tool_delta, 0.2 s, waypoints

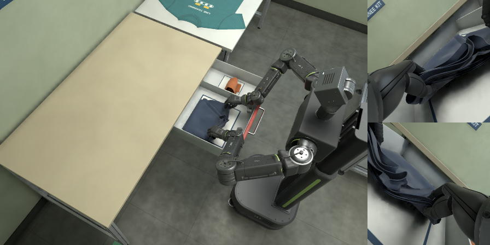R 341 1433 981, -30 95 4, -91 -29 28, 0, tips 14 34 104, 18 49 104, 3 44 107, -10 41 103, -24 42 91. L 239 1431 792, -21 95 21, 78 29 -55, 4, tips 16 -33 104, 17 -50 105, 4 -49 105, -11 -46 102, -23 -47 92. Base. Camera 2158, 4 86 52, 100 -5 0

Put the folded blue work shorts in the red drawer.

R500482510508500500499t501519492i499492497m500493496r500499500l500500500 L503513511492500499496t500483493i500508497m500503499r500499501l500500500 B501500500
